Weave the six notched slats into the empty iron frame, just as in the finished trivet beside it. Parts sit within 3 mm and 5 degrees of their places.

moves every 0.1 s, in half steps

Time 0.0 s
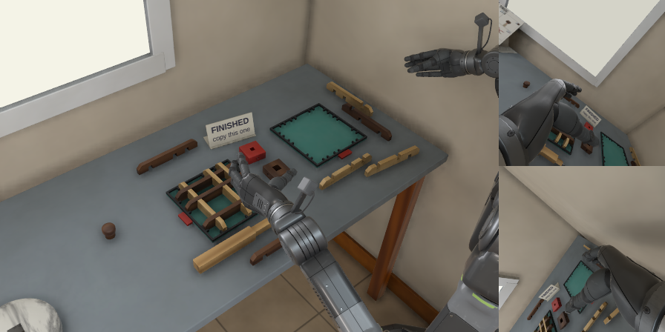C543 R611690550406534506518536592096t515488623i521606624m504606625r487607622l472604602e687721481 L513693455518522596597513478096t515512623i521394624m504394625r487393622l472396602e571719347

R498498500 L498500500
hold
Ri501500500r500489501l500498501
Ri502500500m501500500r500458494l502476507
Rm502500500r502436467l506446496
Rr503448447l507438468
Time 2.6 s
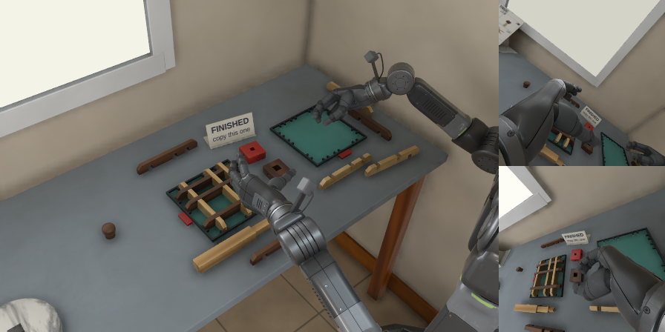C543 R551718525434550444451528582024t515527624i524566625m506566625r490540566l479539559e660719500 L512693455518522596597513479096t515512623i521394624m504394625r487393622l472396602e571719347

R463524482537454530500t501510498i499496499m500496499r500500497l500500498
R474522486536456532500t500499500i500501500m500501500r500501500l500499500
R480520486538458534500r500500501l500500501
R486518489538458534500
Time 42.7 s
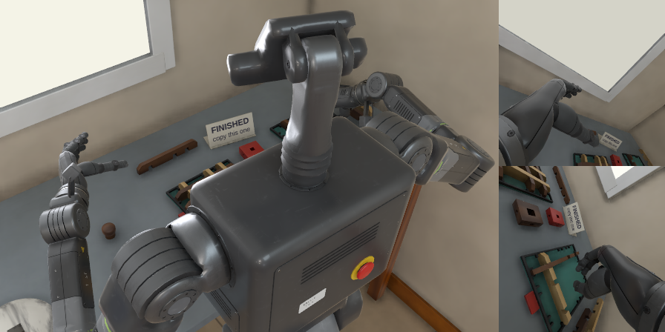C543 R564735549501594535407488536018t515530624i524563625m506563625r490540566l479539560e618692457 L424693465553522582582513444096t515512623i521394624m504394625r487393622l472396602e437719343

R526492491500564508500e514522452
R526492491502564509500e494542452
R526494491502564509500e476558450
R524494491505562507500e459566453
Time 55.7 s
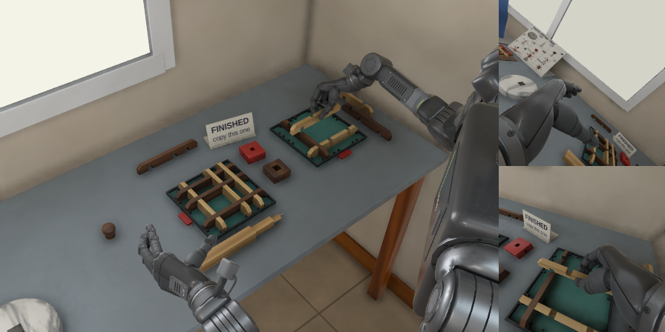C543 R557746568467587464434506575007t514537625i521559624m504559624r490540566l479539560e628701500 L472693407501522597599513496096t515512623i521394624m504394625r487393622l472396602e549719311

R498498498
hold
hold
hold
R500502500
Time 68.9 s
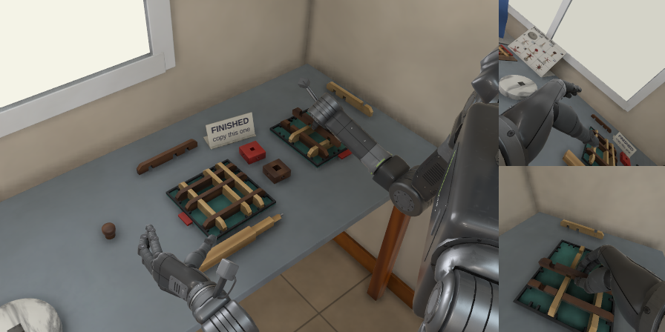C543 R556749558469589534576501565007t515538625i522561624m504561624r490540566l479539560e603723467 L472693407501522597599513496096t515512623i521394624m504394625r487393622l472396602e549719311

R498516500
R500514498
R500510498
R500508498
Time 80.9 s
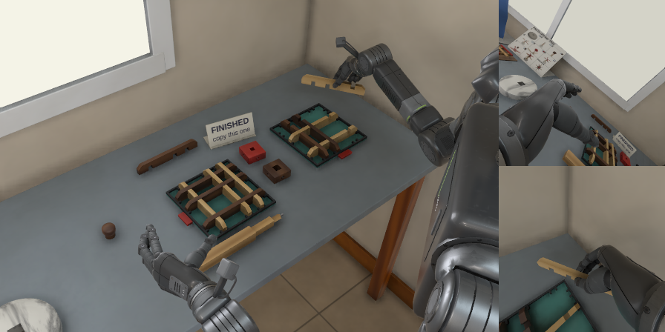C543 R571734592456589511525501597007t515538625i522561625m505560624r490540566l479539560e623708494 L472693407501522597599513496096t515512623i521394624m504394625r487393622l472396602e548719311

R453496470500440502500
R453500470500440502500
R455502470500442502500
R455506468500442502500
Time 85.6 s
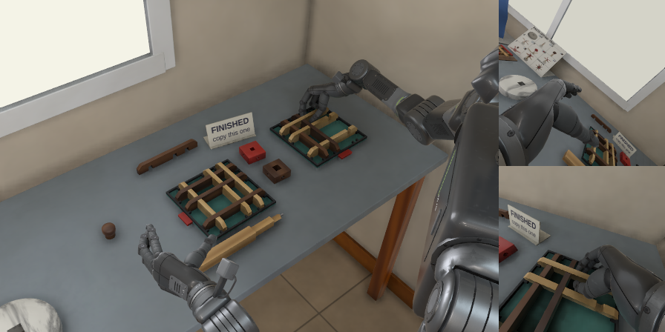C543 R551755576464588469434500575018t515530624i524563625m506563625r490540566l479539560e614699504 L472693407501522597599513496096t515512623i521394624m504394625r487393622l472396602e548719311

hold
hold
R498480500
R498462498502500500500
R493438493508502500500
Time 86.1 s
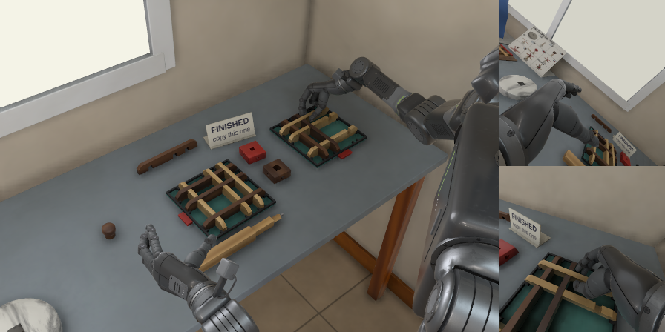C543 R550752576464588469434500575018t515530624i524563625m507563625r490540566l479539560e615699503 L472693407501522597599513496096t515512623i521394624m504394625r487393622l472396602e548719311

R483430482516504499500
R461436463533506501500
R442452447545510501500
R424464433552512496500
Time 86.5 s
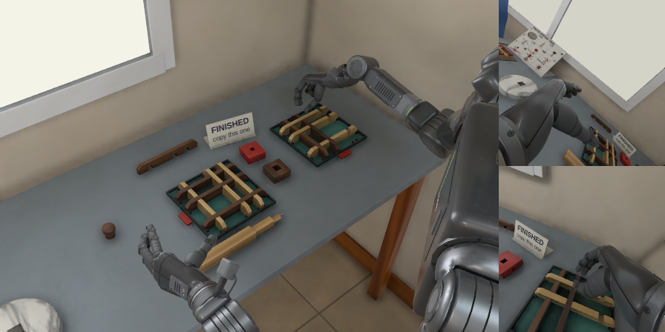C543 R544740571464593490438484577018t515530624i524563625m507563625r490540566l479539560e624706496 L472693407501522597599513496096t515512623i521394624m504394625r487393622l472396602e548719311

R409470426555512491500
R400478422552512484500
R397484424544512476500
R397490428533512468500
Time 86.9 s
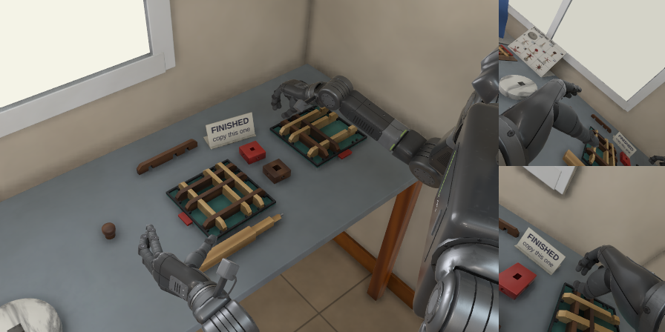C543 R528736559471593522442465573018t515530624i524563625m507563625r490540566l479539560e614717482 L472693407501522597599513496096t515512623i521394624m504394625r487393622l472396602e548719311

R396492430523512460500
R396498431511512449500
R397502434502512443500
R408506442495512444500
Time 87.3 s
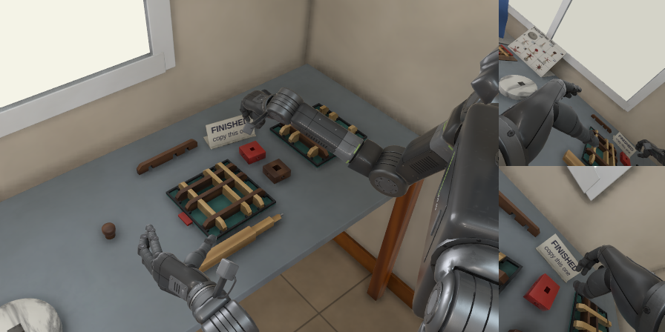C543 R505736543507593535437477575018t515530624i524563625m507563625r490540566l479539560e586714475 L472693407501522597599513496096t515512623i521394624m504394625r487393622l472396602e548719311

R426510454492510451500e383428511
R451514469491508465500e422434523
R475518485495506476500e452452517
R491516492496504489500
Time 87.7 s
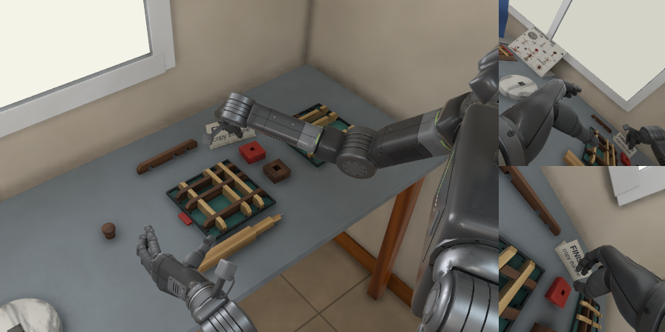C543 R494738536535589529439498579018t515530624i524563625m507563625r490540566l479539560e568702477 L471693407501522597599513496096t515512623i521394624m504394625r487393622l472396602e549719311

hold
hold
R500498498
hold
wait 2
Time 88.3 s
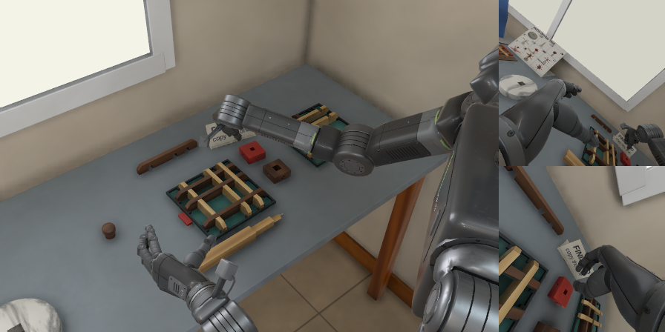C543 R494740535536589528439499580018t515530624i524563625m507563625r490540566l479539560e566701477 L471693407501522597599513496096t515512623i521394624m504394625r487393622l472396602e548719311

R504498501
hold
hold
hold
B502501500
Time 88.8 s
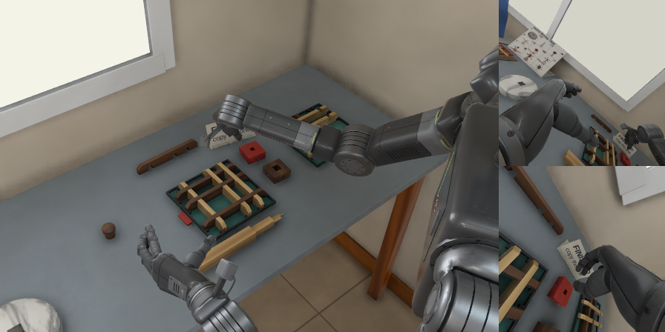C543 R494740535536589528439499580018t515530624i524563625m507563625r490540566l479539560e566701477 L471693407501522597599513496096t515512623i521394624m504394625r487393622l472396602e548719311

B509504501
B521509503
B535514505
B546518506
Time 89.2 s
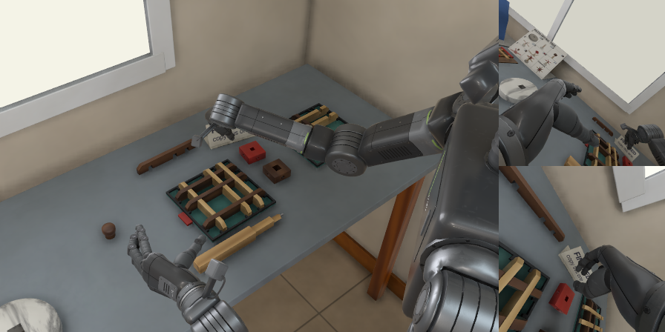C543 R486739535535589528439499579018t515530624i524563625m507563625r490540566l479539560e557701477 L465692406500522597599514497096t515512623i521394624m504394625r487393622l472396602e541719311

B553521506
B555523506
B553522506
R506496499500500500500 B546519506
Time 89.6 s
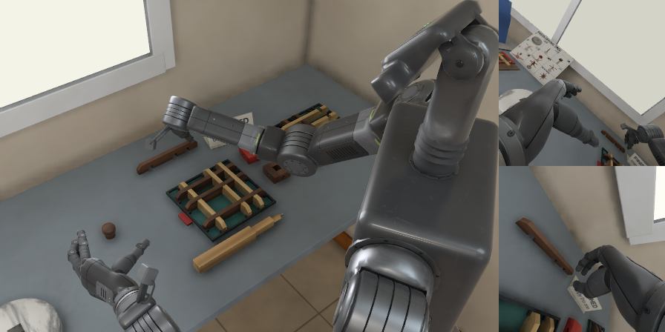C543 R457740533536589529437500578018t515530624i524563625m507563625r490540566l479539560e532701476 L438694403499522597599513498096t515512623i521394624m504394625r487393622l472396602e518719309

B537515505
B524509503
B510504501
hold
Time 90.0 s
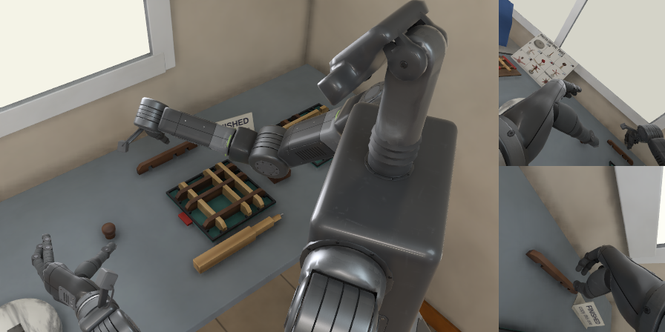C543 R444740531536589529437500577018t515530624i524563625m507563625r490540566l479539560e520701476 L426694401498522598599513499096t515512623i521394624m504394625r487393622l472396602e507719308

hold
hold
hold
hold
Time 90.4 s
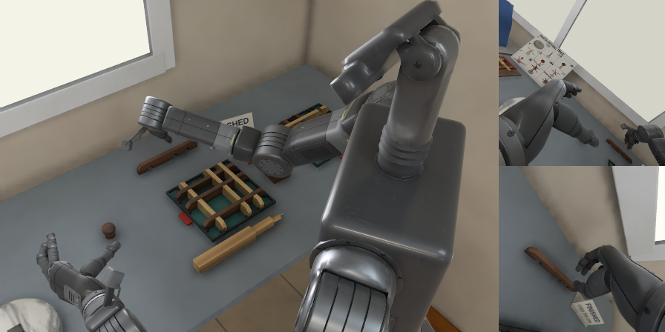C543 R446739531535589529437499577018t515530624i524563625m507563625r490540566l479539560e519701476 L427693402498522597599513499096t515512623i521394624m504394625r487393622l472396602e507719309

hold
hold
hold
hold
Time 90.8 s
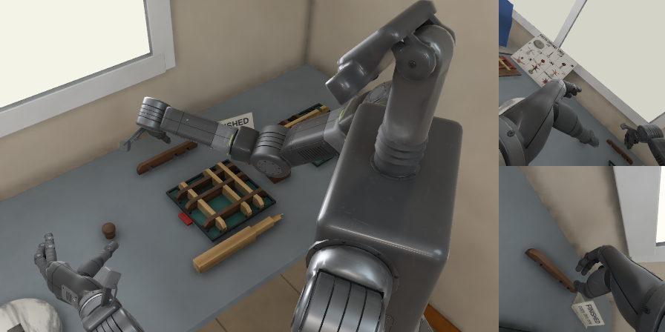C543 R445740531535589529437500577018t515530624i524563625m507563625r490540566l479539560e519701476 L427693402498522597599513499096t515512623i521394624m504394625r487393622l472396602e507719309

hold
R500514502t500497500i500504500m500504500
R500530502
R500550502t500497500
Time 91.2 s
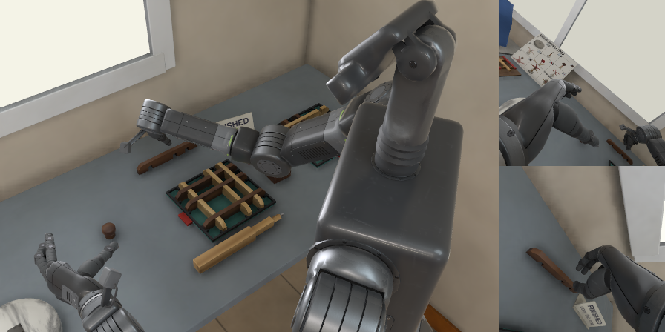C543 R445742531535589529437500577021t515529624i524565625m507565625r490540566l479539560e519701475 L427693402498522597599513499096t515512623i521394624m504394625r487393622l472396602e507719309

R502560502
R502558500
R502546498
R500528498
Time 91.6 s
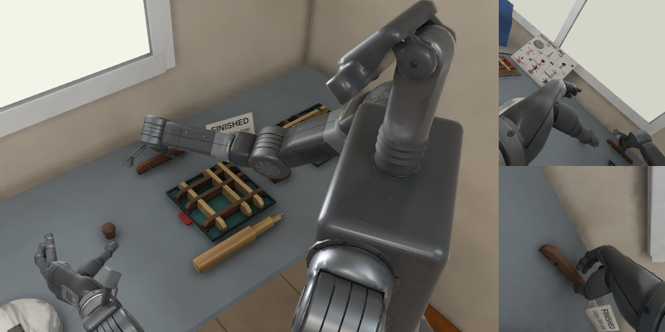C543 R445754532535589529437500577025t515527624i524567625m507567625r490540566l479539560e518701474 L427693402498522597599513499096t515512623i521394624m504394625r487393622l472396602e507719309

R500514500
hold
hold
hold
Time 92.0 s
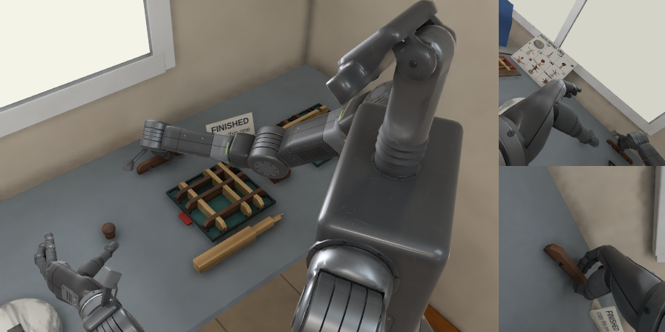C543 R445757532535589529437500577025t515527624i524567625m507567625r490540566l479539560e517700474 L427693402498522597599513499096t515512623i521394624m504394625r487393622l472396602e507719309

hold
Rt501507500i498497500m498496501
Rt500507500i498495499m498494499
Rt500507500i498495499m498494498
Rt501508499i499494499m499493497
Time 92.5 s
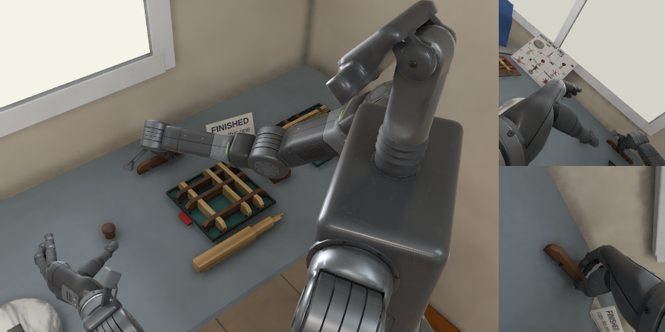C543 R445757532535589529437500577013t515534624i522562624m504561624r490540566l479539560e517700474 L427693402498522597599513499096t515512623i521394624m504394625r487393622l472396602e507719309

Rt501509499i500495499m499494498
Rt501510499i500495499m500495499
Rt501511498i500494499m500495499
Rt501514496m500494498
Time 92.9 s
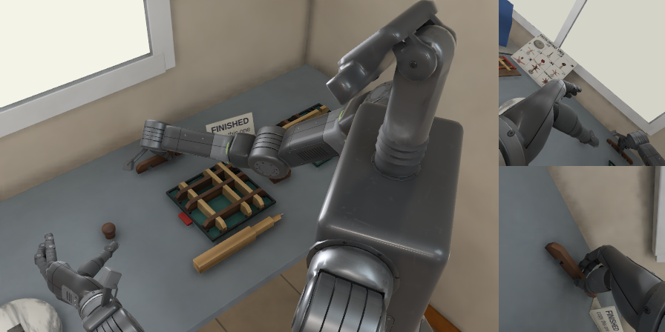C543 R445756532535589529437500577008t516537625i522560625m504559624r490540566l479539560e517700474 L427693402498522597599513499096t515512623i521394624m504394625r487393622l472396602e507719309

Rt500514496
Rt500515496
Rt499515495i499494498
Rt499515495
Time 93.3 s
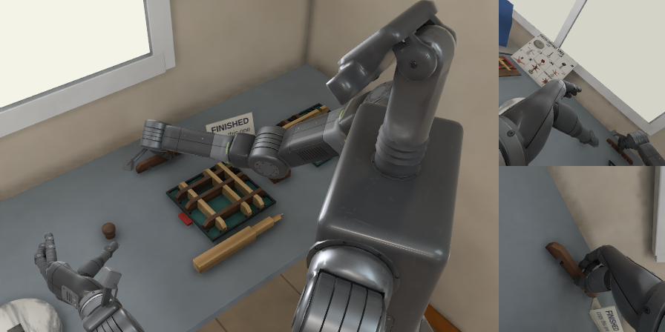C543 R445756532535589529437500577007t515538625i522560625m503559624r490540566l479539560e517700474 L427693402498522597599513499096t515512623i521394624m504394625r487393622l472396602e507719309

hold
R502492500
R504480501
R502464500
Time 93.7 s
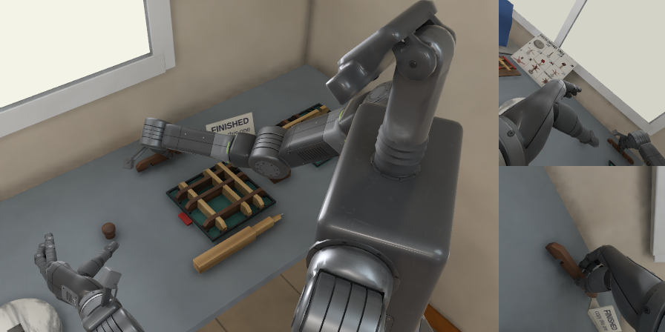C543 R445754532535589529437500577007t515538625i521560625m503559624r490540566l479539560e518701474 L427693402498522597599513499096t515512623i521394624m504394625r487393622l472396602e507719309

R502448500
R502444498
R502454498498502500500
R500472498
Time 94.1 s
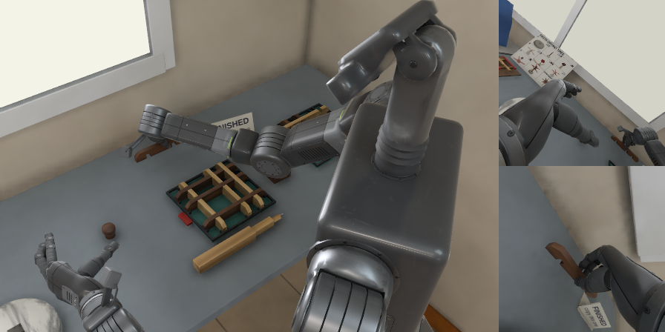C543 R445745532535589528437500578007t515538625i521560625m503559624r490540566l479539560e519701475 L427693402498522597599513499096t515512623i521394624m504394625r487393622l472396602e507719309

R500484500
hold
hold
hold
R502480498
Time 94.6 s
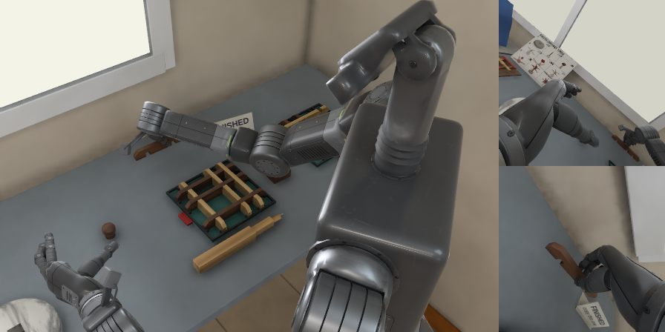C543 R445744532535589528437500578007t515538625i521560625m503559624r490540566l479539560e518700475 L427693402498522597599513499096t515512623i521394624m504394625r487393622l472396602e507719309

R504464501500498500500
R511454508500492500500
R523454519500482500500
R541464531498472500500
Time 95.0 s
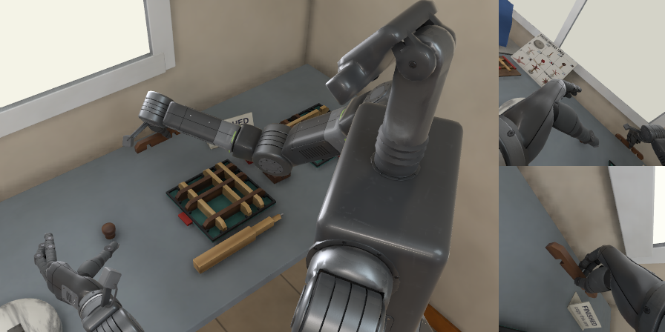C543 R447736534534589530433500574007t515538625i521560625m503559624r490540566l479539560e522702477 L427693402498522597599513499096t515512623i521394624m504394625r487393622l472396602e507719309

R551476539498464498500
R559484543498460498500
R561486543498460500500
R565488542498460500500
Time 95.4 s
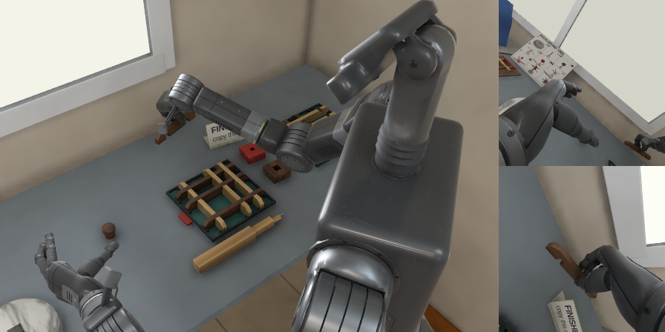C543 R457733542526589537415502553007t515538625i521560625m503559624r490540566l479539560e537706486 L427693402498522597599513499096t515512623i521394624m504394625r487393622l472396602e507719309

R567488542498460498500
R571490541498460498500
R575492540498458500500
R580494539498460500500
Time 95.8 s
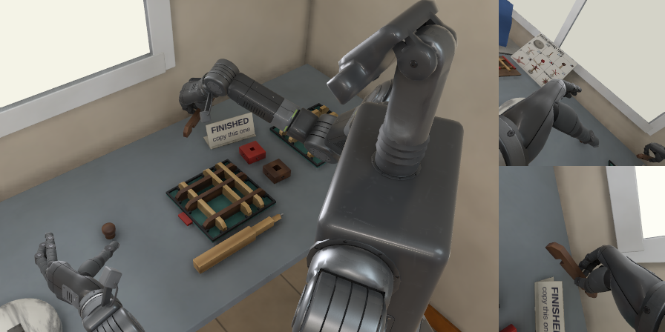C543 R471731551515589543404503527007t515538625i521560625m503559624r490540566l479539560e555706494 L427693402498522597599513499096t515512623i521394624m504394625r487393622l472396602e507719309

R586492540498460500500
R590494537498460498500
R597496536498458498500
R603500536498460500500
